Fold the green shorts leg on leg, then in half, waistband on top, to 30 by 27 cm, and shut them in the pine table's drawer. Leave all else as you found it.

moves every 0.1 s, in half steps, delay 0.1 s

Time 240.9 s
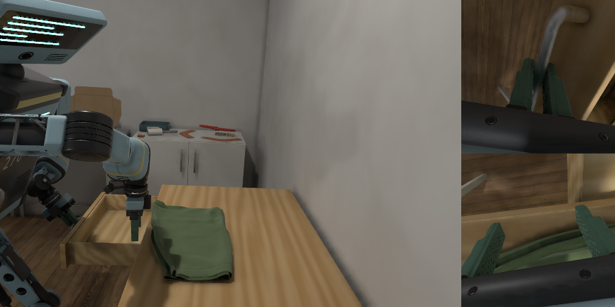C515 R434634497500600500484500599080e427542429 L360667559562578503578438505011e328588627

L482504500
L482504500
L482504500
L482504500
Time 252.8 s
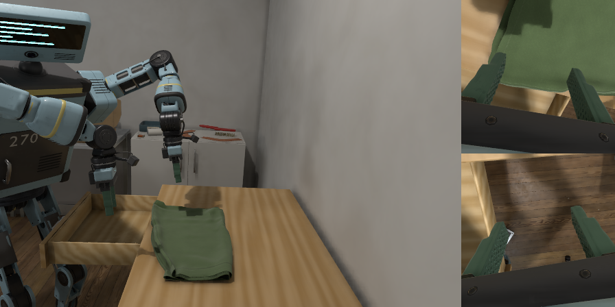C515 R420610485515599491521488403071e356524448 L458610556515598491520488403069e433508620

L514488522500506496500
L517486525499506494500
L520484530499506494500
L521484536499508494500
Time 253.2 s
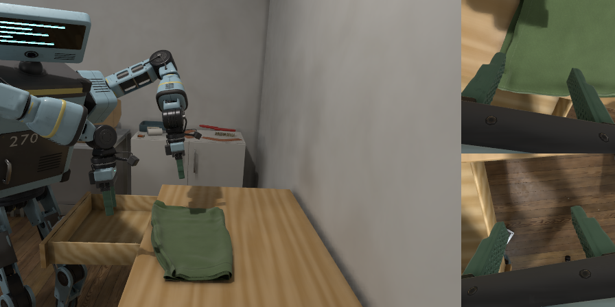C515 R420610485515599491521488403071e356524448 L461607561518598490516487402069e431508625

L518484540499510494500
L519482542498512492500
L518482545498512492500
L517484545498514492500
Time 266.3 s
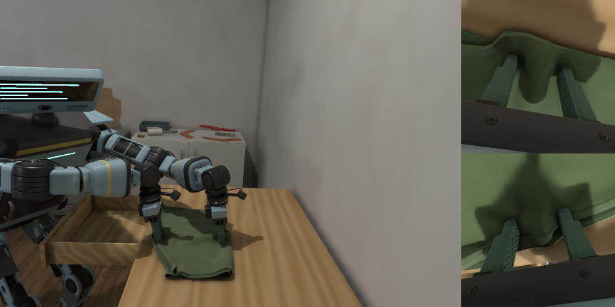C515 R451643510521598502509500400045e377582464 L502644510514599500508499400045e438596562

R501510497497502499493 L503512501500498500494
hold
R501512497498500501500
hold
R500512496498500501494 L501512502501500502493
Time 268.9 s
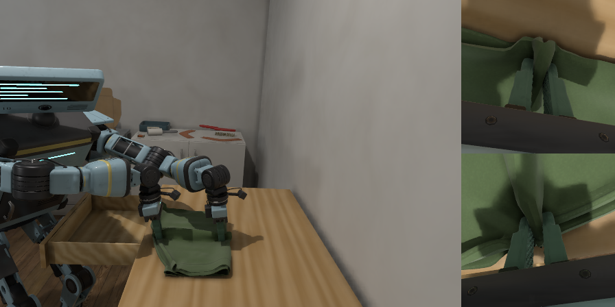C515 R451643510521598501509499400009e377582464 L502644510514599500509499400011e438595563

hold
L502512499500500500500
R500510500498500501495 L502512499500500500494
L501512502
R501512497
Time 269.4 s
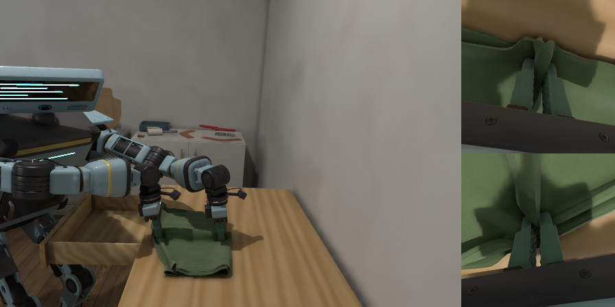C515 R451643510521598500509498400006e377582465 L502644510515599500509499400010e438595562

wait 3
R501510497
hold
hold
R499498498 L500500500
R501486497 L500488500
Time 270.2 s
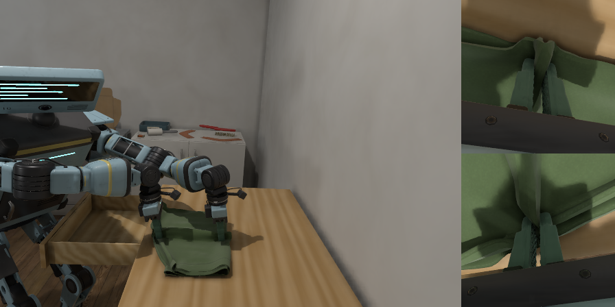C515 R451643510521598500509498400006e377582465 L502643510515599500509499400010e438596563

R502478499 L503478501
R500472500 L501470502
R498470501 L500468500
R500470500 L500470500
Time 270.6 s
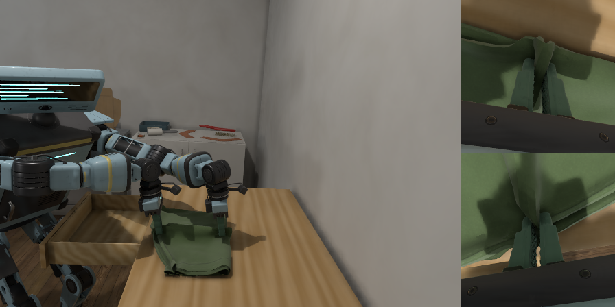C515 R451638510521598500509498400006e377580464 L502638510514599501509499400010e439594563

R500472500 L499470498
R500472500 L500470500
R500470500 L500472500
R500472500 L500472500
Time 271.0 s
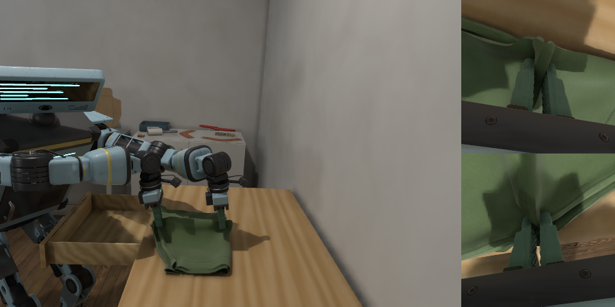C515 R451631510521598500509498400006e377576464 L502632510514599501509499400010e439590562

R500484500 L500482500
hold
hold
hold
R500496500 L500496500
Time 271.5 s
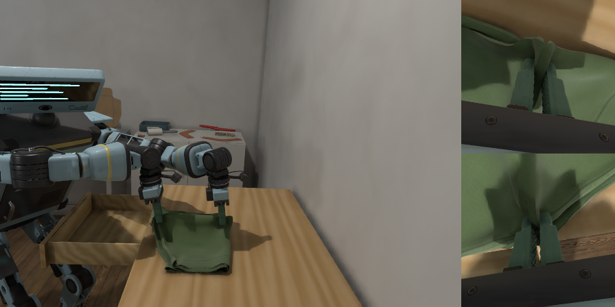C515 R451629510521598500509498400006e377574465 L502629510514599501509499400010e439587562

R498478501502500499500 L498478501501500497500
R498460501 L498460501499500494500
R497452499501500497500 L498450501499500494500
R497452499 L498450501501500493500
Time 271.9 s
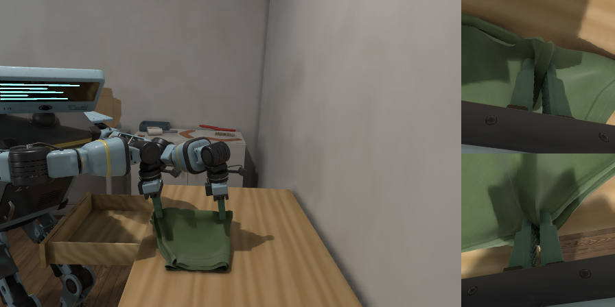C515 R451623510521598501509499400006e377572464 L502623510517599500509499400010e440587563

R496452500501500497500 L496450500501500493500
R496450502501500497500 L496452500501500493500
R496450502 L496450502499500494500
R496450502499500498500 L496450502499500494500
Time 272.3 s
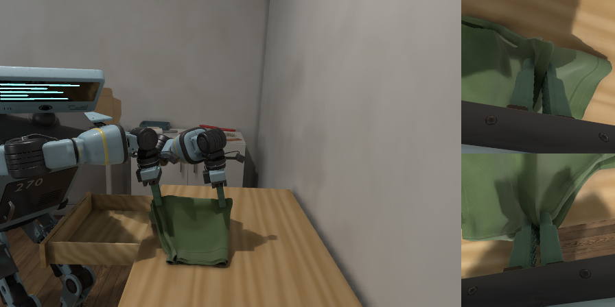C515 R450612510523597501509499400006e375567464 L501612510522597501509499400010e440584564

R496448500500500496500 L496446500499500494500
R496446500 L495442498500500496500
R494444501 L493444499502500495500
R494444501499500498500 L494444501502500495500
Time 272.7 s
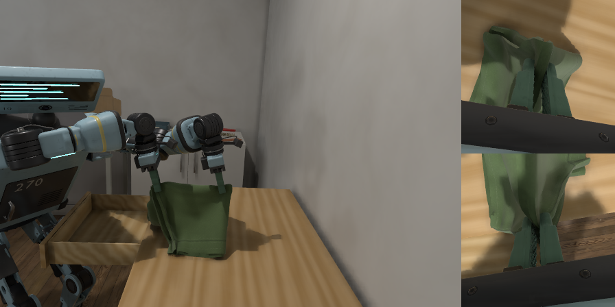C515 R449600510525597501509499400006e374561464 L500600510526597500509498400010e440578564

R494450501 L494448501500500496500
R491454500501500497500 L491454500500500496500
R490462498501498497500 L488464499500496496500
R489470497500494500500 L487472502499492498500
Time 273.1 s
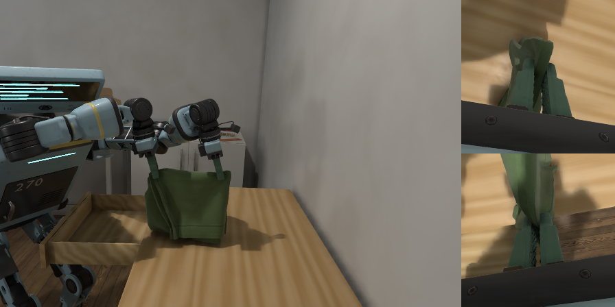C515 R447590510527596501509498400006e372556465 L499589511530595501509498400010e439572564

R486478491501488502500 L483478506499486503500
R483480484501484502500 L479480511500482504500
R476482476499480503500 L474482511500480504500
R475484473499480503500 L471484513500480504500
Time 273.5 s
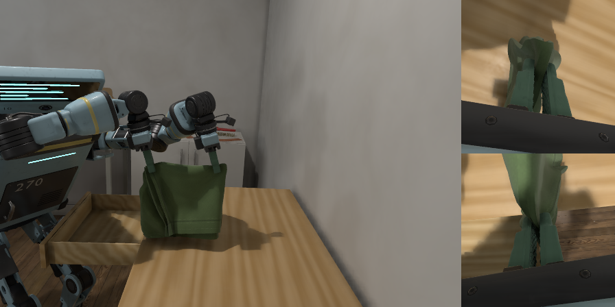C515 R444585507526597504519499402006e370554462 L494584512528596503520498402010e438570563

R476490472499480503500 L472490515498480505500
R478494471499480503500 L471494513499480507500
R478496471499480503500 L471498508499480507500
R478498471499480503500 L470498507496480506500
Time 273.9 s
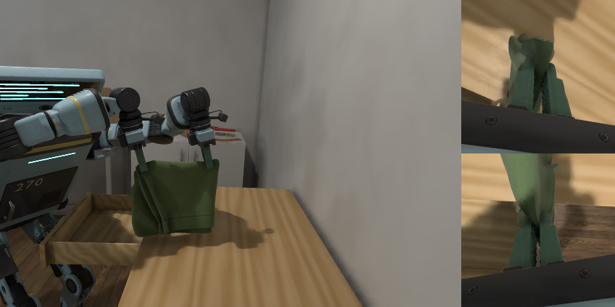C515 R439583501523597507534498406006e367554456 L488583515523597507535498406010e440565570

R479500472499480503500 L470500507496480506500
R479500472499480503500 L470498507498480505500
R481500472499480503500 L468498503498482505500
R482500469499480503500 L468498503496482506500
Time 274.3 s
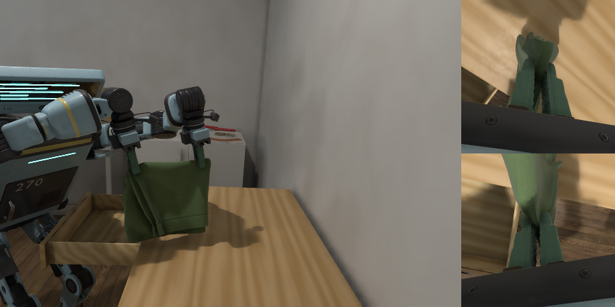C515 R435583495521597509548498412006e363555449 L481583516518598508549498413010e441562574

R482500469499480503500 L467500501496480506500
R483500471499480503500 L467500501496480506500
R483500471499480503500 L467498501496480506500
R483498471499482503500 L467498501496480506500
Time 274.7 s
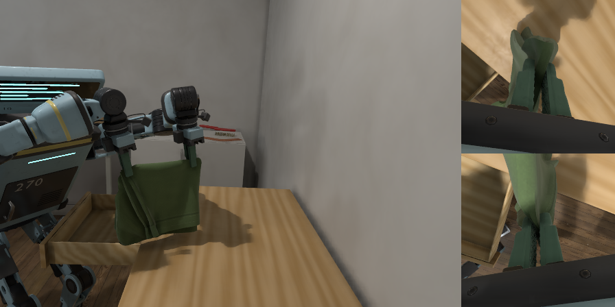C515 R431583488518598512561499421006e360557444 L474583516513599508561498421009e442559578

R483498471499482503500 L466498499496480505500e499482516
R484500472497480504500 L466498499496480505500e498480519
R485500472497480504500 L466496499496480505500e497482517
R486500473497480504500 L466498499496482505500e497482517
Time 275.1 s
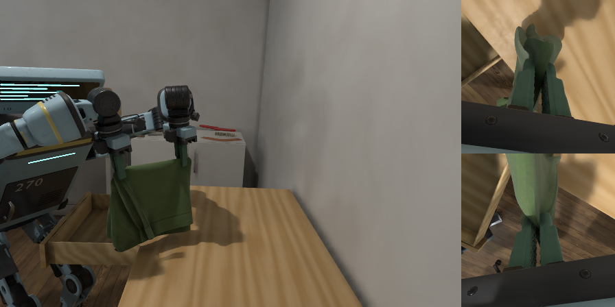C515 R428583482514598513572499430006e358558441 L466583516508599507573499431009e442556581

R485500472497480504500 L467498497494482505500e497480517
R488498472496480502500 L465496498494480505500e496478518
R488500472496480502500e488498490 L464498496494480505500
R488500472497482504500e485488492 L464498496496480505500
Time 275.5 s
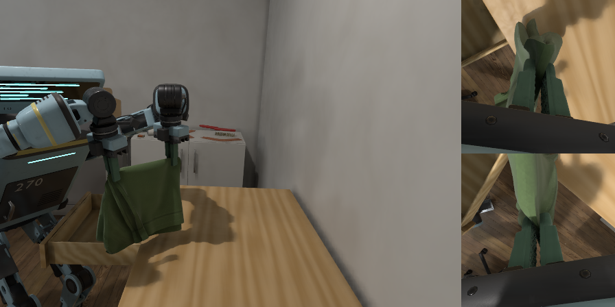C515 R425583476511599513582499442006e355559438 L458583515504600504582499443008e441552585

R489498470497482504500e483482493 L464498496496480505500
R491498473496482502500e488488495 L467498497493482504500
R494500483496488502500 L481498498495490503500
hold
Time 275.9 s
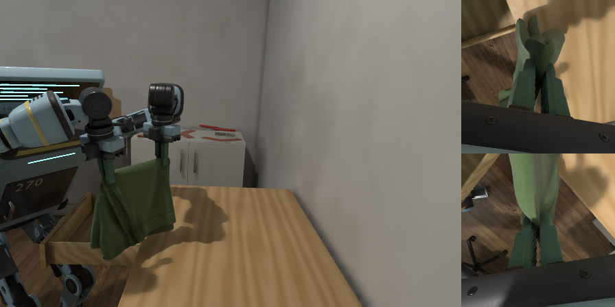C515 R423583471507599513589499454006e353557437 L450583514500600500589500454008e441552587

hold
L503498501
hold
hold
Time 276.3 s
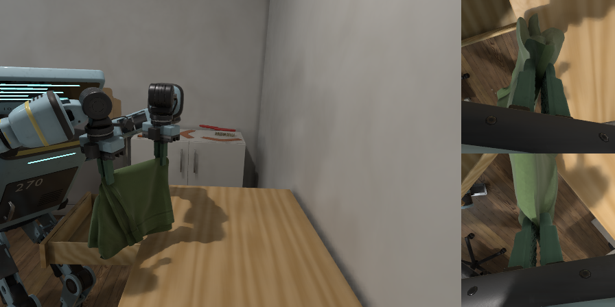C515 R423583470507599513589500455006e353557436 L450583514500600500589500454008e442552587

hold
hold
hold
hold
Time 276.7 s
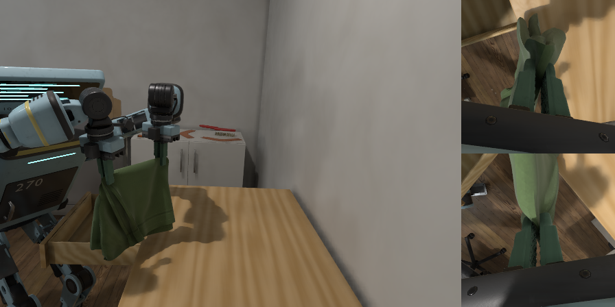C515 R423583470507599513589500455006e353557436 L450583514500600500589500454008e442552587

hold
hold
hold
hold
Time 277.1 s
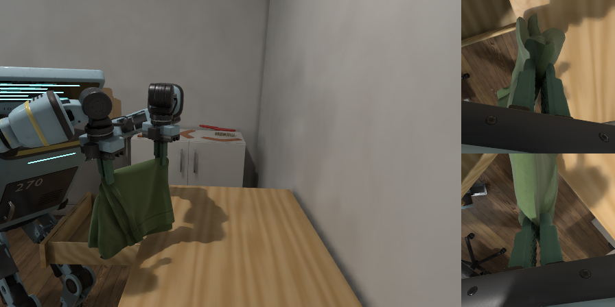C515 R423583470507599513589500455006e353557436 L450583514500600500589500454008e442552587

hold
hold
hold
hold
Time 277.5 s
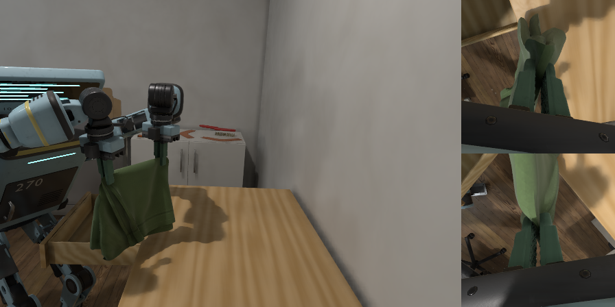C515 R423583470507599513589500455006e353557436 L450583514500600500589500454008e442552587

hold
hold
hold
hold
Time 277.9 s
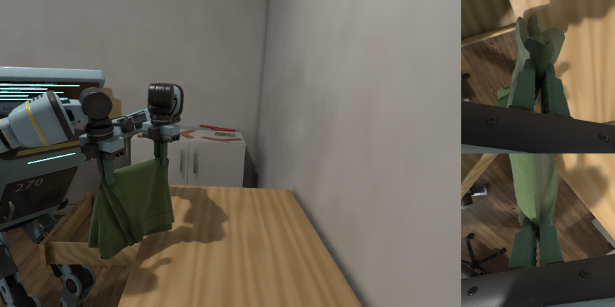C515 R423583470507599513589500455006e353557436 L450583514500600500589500454008e442552587

hold
hold
hold
hold
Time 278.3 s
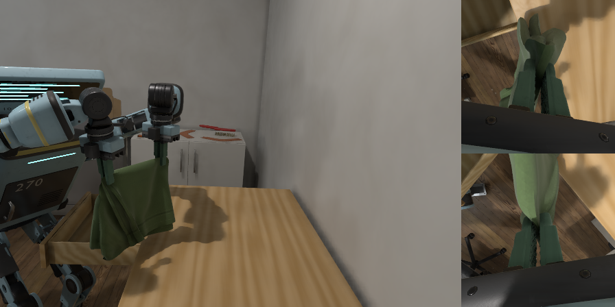C515 R423583470507599513589500455006e353557436 L450583514500600500589500454008e442552587

B499499504
B496498514
B492497528
B488496541
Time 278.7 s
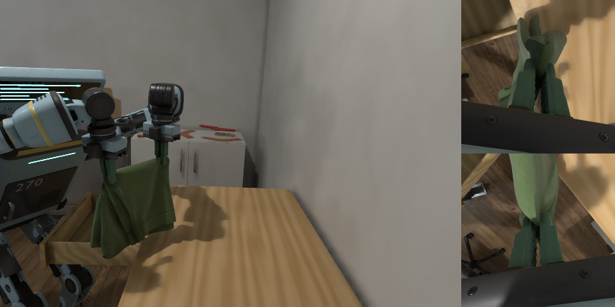C515 R424583473507599513590500457006e354557437 L450583518500600500590500457008e440552589

B485494552
B482493561
B480492568
B479492572
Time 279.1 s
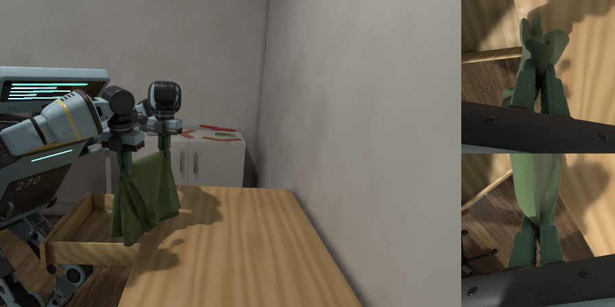C515 R430583494504599514596500473006e365557446 L447583542500600500596500473008e428552609

B479491574
B479491572
B480492568
B482493561
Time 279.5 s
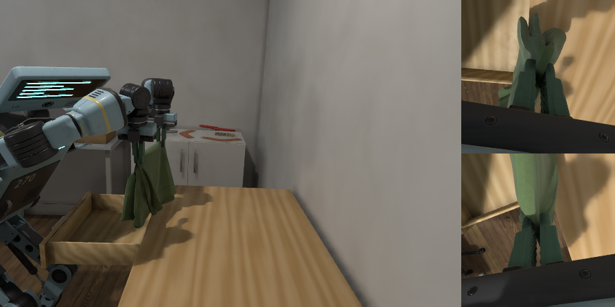C515 R431583522501599514600500495006e379557461 L438583573500600500600500495007e404552634

B485494552
B488496542
B492497529
B496498515
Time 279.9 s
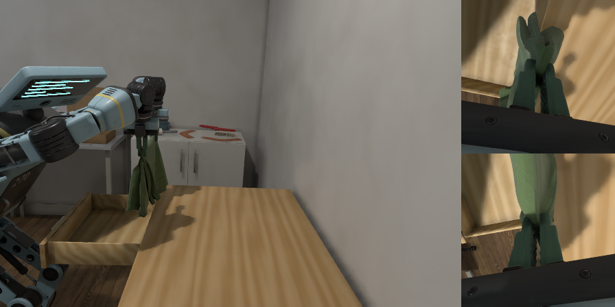C515 R429583541499599514599500510006e387557474 L428583592500600500600500510007e383552649

hold
hold
hold
hold
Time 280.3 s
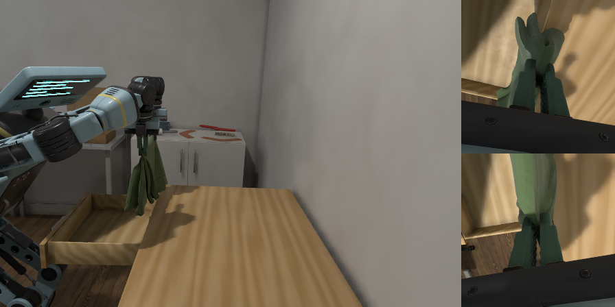C515 R429583543499599514599500511006e389557476 L427583594500600500599500511007e380552651

hold
L501498502
hold
hold
